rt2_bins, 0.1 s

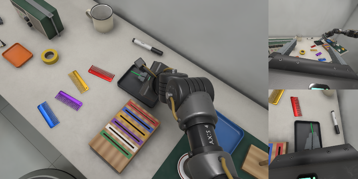R 536 -477 60, 56 39 -73, 82 -38 42, 2. L 483 101 300, 37 -92 -11, -92 -38 6, 110. Camera 152 -479 700, 46 4 -89, 10 -99 1

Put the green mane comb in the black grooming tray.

0 128 129 124 128 128 128 254 128 128 128 128 128 128 0
